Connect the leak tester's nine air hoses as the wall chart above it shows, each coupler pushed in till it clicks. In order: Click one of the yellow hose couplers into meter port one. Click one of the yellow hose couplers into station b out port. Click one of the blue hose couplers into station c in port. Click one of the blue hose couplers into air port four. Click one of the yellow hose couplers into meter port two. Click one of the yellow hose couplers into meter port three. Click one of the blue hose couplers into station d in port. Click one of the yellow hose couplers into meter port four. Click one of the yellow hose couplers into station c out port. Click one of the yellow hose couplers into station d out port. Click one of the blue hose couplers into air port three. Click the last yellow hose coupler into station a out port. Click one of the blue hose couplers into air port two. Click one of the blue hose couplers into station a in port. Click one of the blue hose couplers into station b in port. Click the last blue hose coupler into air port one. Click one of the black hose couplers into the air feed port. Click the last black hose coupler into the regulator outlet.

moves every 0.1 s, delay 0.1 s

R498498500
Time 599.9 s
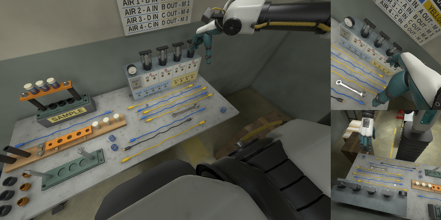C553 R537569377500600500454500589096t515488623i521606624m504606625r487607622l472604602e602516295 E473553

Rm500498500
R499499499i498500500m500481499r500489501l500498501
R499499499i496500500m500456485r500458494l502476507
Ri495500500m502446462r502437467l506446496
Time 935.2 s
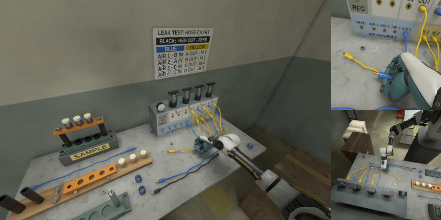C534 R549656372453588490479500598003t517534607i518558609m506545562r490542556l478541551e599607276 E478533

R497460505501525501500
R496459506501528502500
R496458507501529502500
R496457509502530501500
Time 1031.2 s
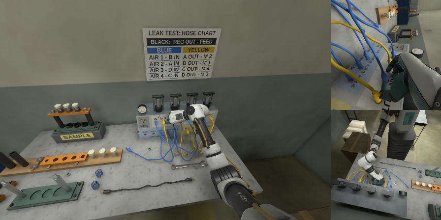C534 R511626402482571568404500474016t515524605i517566608m507543574r490541565l479540558e556615305 E478533

R502487493t503500500l500499501
R501479487t502498501i500504500
R501470481t500499501
R502465476t499500501
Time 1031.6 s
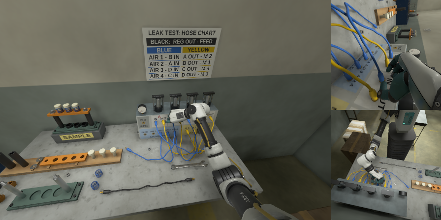C534 R512622400482571568403500474017t518524606i517567608m507543574r490540566l478539559e558615304 E478533

R502468477t499501500
R501475483
R500486490
hold
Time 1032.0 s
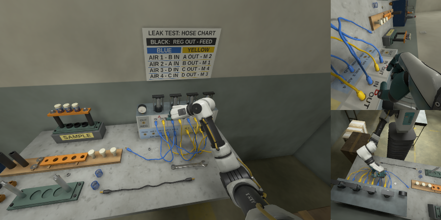C534 R513610392482571568403500474019t517524607i517570608m507543575r490540566l478539560e565614303 E478533

hold
hold
hold
B500500499
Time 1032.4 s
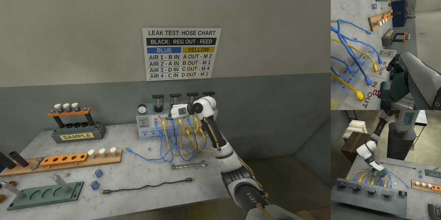C534 R513609391481571568404500474018t517524607i517570608m507543575r490540566l478539560e565614303 E478533

B501505496
B503515492
B505525487
B507533482
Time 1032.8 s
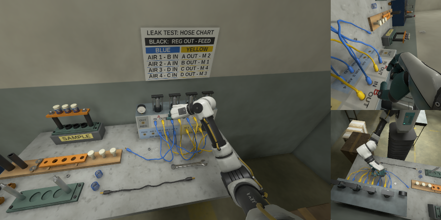C534 R512609391481571568404500474018t517524607i517570608m507543575r490540566l478539560e564614303 E478533

R495497498 B509541478
B510549475
B512554471
B514559468
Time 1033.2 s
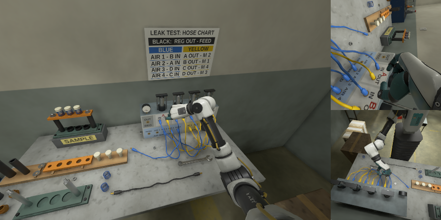C534 R512609391481571568404500474018t517524607i517570608m507543575r490540566l478539560e566614304 E478533

B514563466
B515566465
B515566464
B515566464
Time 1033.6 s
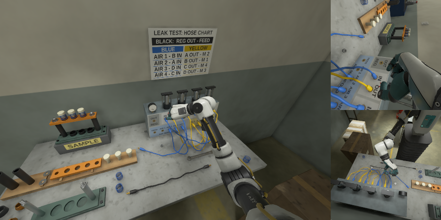C534 R512609391481571568404500474018t517524607i517570608m507543575r490540566l478539560e568614305 E478533

B515566464
B514562466
B513558469
B512553472
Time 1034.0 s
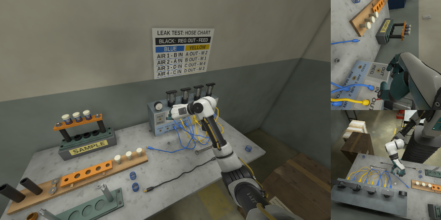C534 R513609391482571568404500474018t517524607i517570608m507543575r490540566l478539560e569613305 E478533

B511548475
B509540478
B507532483
B504522488
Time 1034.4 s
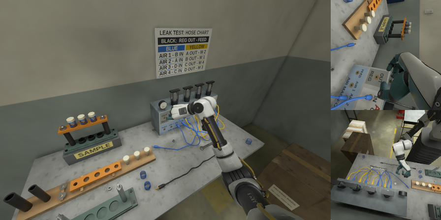C534 R514609391482571568404500474018t517524607i517570608m507543575r490540566l478539560e569613304 E478533

B502514492
hold
hold
hold
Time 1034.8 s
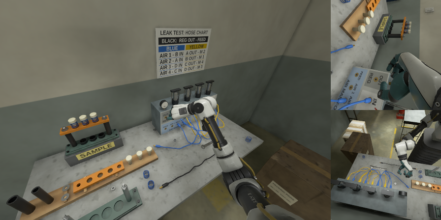C534 R514609391482571568403500474018t517524607i517570608m507543575r490540566l478539560e567613303 E478533

hold
hold
hold
hold
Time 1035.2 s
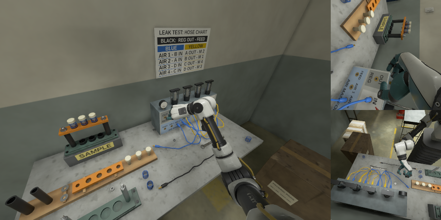C534 R513609391481571568404500474018t517524607i517570608m507543575r490540566l478539560e565613303 E478533

hold
hold
hold
hold
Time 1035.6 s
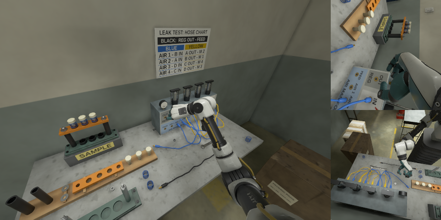C534 R513609391481571568404500474018t517524607i517570608m507543575r490540566l478539560e566613303 E478533

R498500498498503500500
R497503498495508500500
R495507497490515500500
R493511496486520500500
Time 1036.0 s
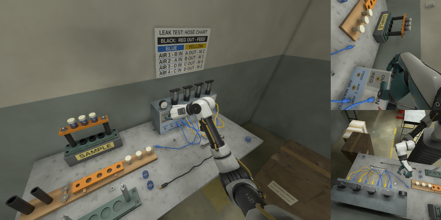C534 R512610391486574566402499481018t517524607i517570608m507543575r490540566l478539560e564614303 E478533

R492513496484523500500
R493514496484524500500
R493514496483525500500
R493515496483525501500
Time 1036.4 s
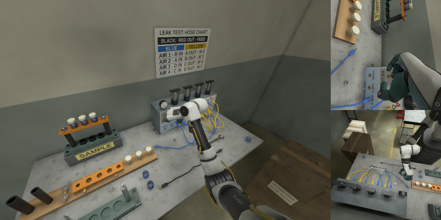C534 R511617389504587549401498513018t517524607i517570608m507543575r490540566l478539560e551619303 E478533

R492514496484525504500
R492513495485525506500
R492513494485525507500
R491513494486525508500
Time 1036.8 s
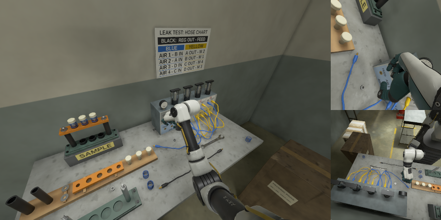C534 R508624387512596524412499547018t517524607i517570608m507543575r490540566l478539560e539620302 E478533

R490513494487525510500
R490513494488525511500
R492513494489524513500
R494514495490524514500
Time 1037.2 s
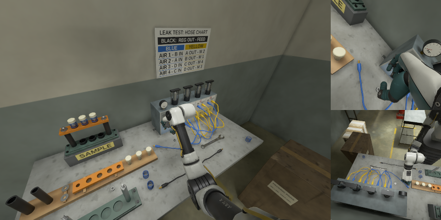C534 R504630384502600503434499575018t517524607i517570608m507543575r490540566l478539560e534622300 E478533

R496515496491524514500
R496516496493525515500
R496516496495525515500
R496516496496525516500
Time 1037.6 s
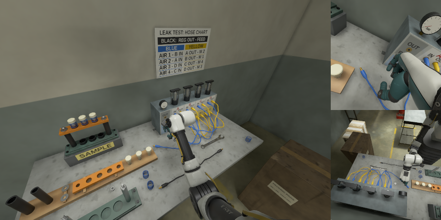C534 R502637382481598494463499593018t517524607i517570608m507543575r490540566l478539560e536625295 E478533

R496516496497525517500
R496516495498524517500
R495517495499523517500
R495517495500521515500
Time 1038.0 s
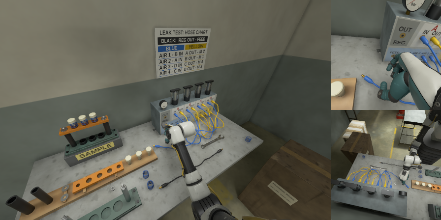C534 R500644381457590500497498600018t517524607i517570608m507543575r490540566l478539560e538631286 E478533

R496514496500516510500
R496511497500509506500
R497505498500504503500
hold
